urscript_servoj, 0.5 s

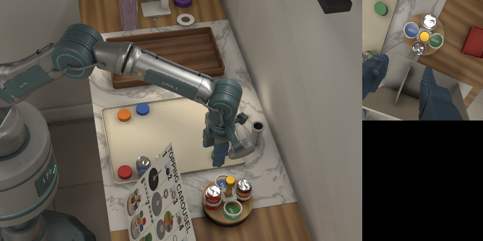R joints 1 42 63 0 75 145, 709 -19 279, 0 -1 -100, 55 -83 1, 53. Torso joints 246. Base. Camera 806 -996 1589, -13 63 -76, 97 23 3
servoj([0.0250, 0.7327, 1.0942, -0.0061, 1.3099, 2.5343])
rq_move(105)
set_torso([0.246])
set_base([0.000, 0.000, 0.0000])

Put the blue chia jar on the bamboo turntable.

servoj([-0.0474, 0.4859, 1.4611, -0.0064, 1.1922, 1.7192])
set_base([0.000, 0.000, -0.0001])
